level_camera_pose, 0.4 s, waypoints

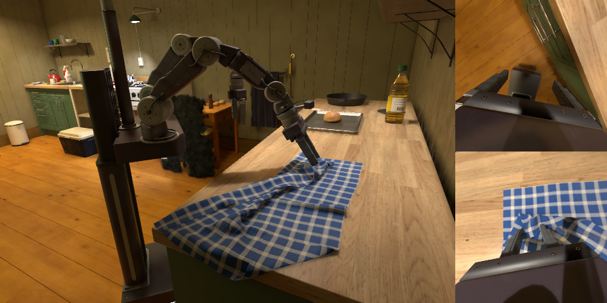R 276 359 848, 49 85 -19, -36 0 -93, 46. L 37 314 1269, 0 100 0, 28 0 -96, 110. Camera 1297, -2 35 94, 100 5 0
R569590462549585481464500407046 L509578567500600500528500404110

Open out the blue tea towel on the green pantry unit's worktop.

R569591462550585482464501407044
